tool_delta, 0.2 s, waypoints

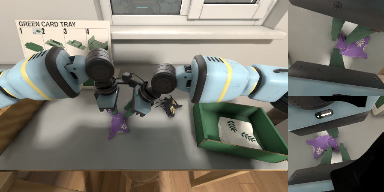R -68 354 261, -61 79 2, 1 -2 100, 27. L -118 360 265, 0 100 -1, 1 -1 -100, 0. Base. Head 0 46. Camera 1154, 0 71 70, 100 0 0

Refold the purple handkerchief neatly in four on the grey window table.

R499504502500500500500 L500500520499500500500 B500500500
